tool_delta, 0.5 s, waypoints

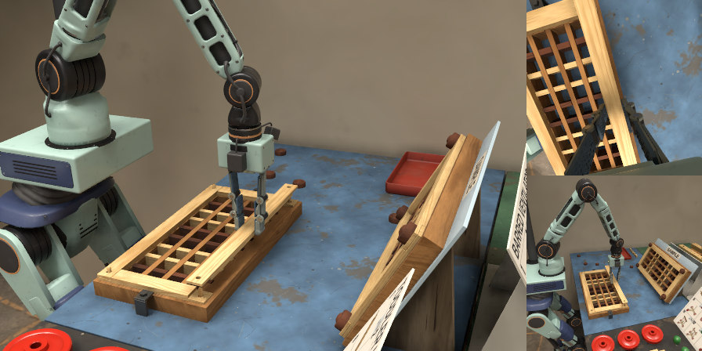R -47 572 1138, 0 100 1, 91 0 -41, 31. Base. Camera 658, -1 38 92, 100 3 0

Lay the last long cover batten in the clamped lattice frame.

R499502507500500500469 B500500500
